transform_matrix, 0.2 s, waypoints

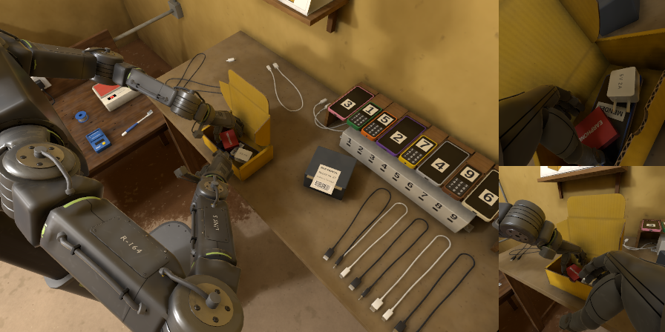R 345 -149 993, -10 70 -70, 98 17 3, 58, tips 13 4 105, 18 74 105, 3 74 105, -11 75 102, -23 73 92. L 484 -39 891, 0 0 -100, -93 38 0, 61, tips 13 -3 105, 18 -75 105, 3 -76 106, -11 -76 102, -23 -78 91. Base. Camera 193 -600 1668, 29 46 -84, 76 -64 -9
right matrix: -0.145 0.984 -0.101 0.345 0.688 0.173 0.705 -0.149 0.711 0.033 -0.702 0.993; gripper: 0.058; thumb: 0.013 0.004 0.105; index: 0.018 0.074 0.105; middle: 0.003 0.074 0.105; ring: -0.011 0.075 0.102; little: -0.023 0.073 0.092
left matrix: -0.378 -0.926 0.001 0.484 -0.926 0.378 0.004 -0.039 -0.004 0.001 -1.000 0.891; gripper: 0.061; thumb: 0.013 -0.003 0.105; index: 0.018 -0.075 0.105; middle: 0.003 -0.076 0.106; ring: -0.011 -0.076 0.102; little: -0.023 -0.078 0.091
base: 0.000 0.000 0.000

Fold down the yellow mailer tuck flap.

right matrix: -0.146 0.984 -0.100 0.345 0.688 0.173 0.704 -0.149 0.711 0.034 -0.703 0.993; thumb: 0.013 0.003 0.105; ring: -0.011 0.074 0.102; little: -0.024 0.076 0.091
left matrix: -0.378 -0.926 -0.005 0.479 -0.926 0.378 -0.012 -0.039 0.013 0.000 -1.000 0.929; middle: 0.003 -0.077 0.106; ring: -0.010 -0.077 0.102
